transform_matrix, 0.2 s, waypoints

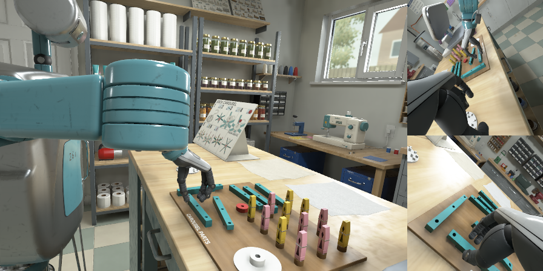R 450 -131 39, 0 0 -100, 99 12 0, 23, tips 15 28 125, 21 66 125, 4 66 126. L 382 172 108, 0 0 -100, -49 87 0, 36, tips 15 -12 112, 15 -82 113, 6 -44 74. Base. Camera 295 -703 316, 29 94 -19, 96 -28 5
right matrix: -0.123 0.992 -0.003 0.450 0.992 0.123 0.003 -0.131 0.004 -0.003 -1.000 0.039; gripper: 0.023; thumb: 0.015 0.028 0.125; index: 0.021 0.066 0.125; middle: 0.004 0.066 0.126
left matrix: -0.870 -0.493 0.001 0.382 -0.493 0.870 0.003 0.172 -0.002 0.002 -1.000 0.108; gripper: 0.036; thumb: 0.015 -0.012 0.112; index: 0.015 -0.082 0.113; middle: 0.006 -0.044 0.074
base: 0.000 0.000 0.000

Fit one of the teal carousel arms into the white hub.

right matrix: -0.123 0.992 -0.003 0.450 0.992 0.123 0.004 -0.132 0.004 -0.003 -1.000 0.028; gripper: 0.022; index: 0.021 0.065 0.125
left matrix: -0.870 -0.493 0.001 0.381 -0.493 0.870 0.003 0.171 -0.002 0.002 -1.000 0.108; thumb: 0.014 -0.011 0.112; middle: 0.006 -0.044 0.075
